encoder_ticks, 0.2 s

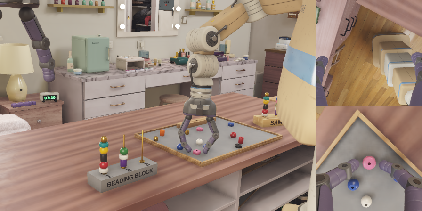R joints 85 46 -118 101 -56 -6 131, 342 -316 25, -2 8 -100, 98 20 0, 30, tips 0 -24 146, 0 23 147. L joints 125 23 -122 78 -80 34 -131, 454 280 307, 0 0 -100, 0 -100 0, 126, tips 0 75 146, 0 -74 147. Torso joints 627. Base. Camera 95 687 410, 34 -91 -25, -93 -36 4
3012,2577,704,3198,1415,1979,3539,30,0,-24,146,0,23,147,3465,2312,656,2933,1134,2435,552,126,0,75,146,0,-74,147,627,0,0,2048

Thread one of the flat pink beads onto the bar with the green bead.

3009,2575,704,3195,1418,1978,3537,30,0,-24,146,0,23,146,3465,2312,656,2933,1134,2435,552,126,0,75,146,0,-74,147,627,0,0,2048
